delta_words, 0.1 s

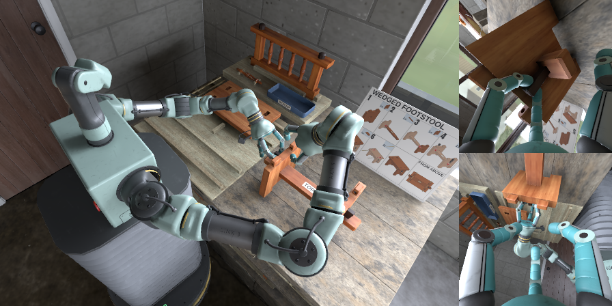R 218 642 550, -17 85 49, -94 0 -33, 50, tips 0 -33 146, 28 17 147, -29 17 146. L 200 842 670, 52 64 -57, -39 77 51, 70, tips 0 101 136, 12 -6 142, -14 -4 143. Base. Camera 1790, 2 78 63, 100 -2 0

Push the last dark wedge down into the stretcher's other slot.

R right 1 close 1t500500500i500500500m500500500 L right 1 down 23 near 1 tipleft 1 close 15t500501500i485505492m516504492 B500500500
